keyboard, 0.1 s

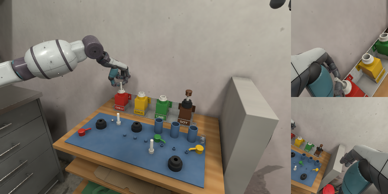R 174 -37 209, 0 100 0, 46 0 89, 119, tips 21 -14 152, 30 130 154, 6 130 155. L -128 327 799, 5 100 5, -67 7 -74, 3, tips 24 -41 133, 27 -72 136, 9 -56 79. Camera 472, 1 44 90, 100 -2 0

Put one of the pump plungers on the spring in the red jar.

L> z8 thumb 0 1 0 index 0 -3 0 middle 0 1 4
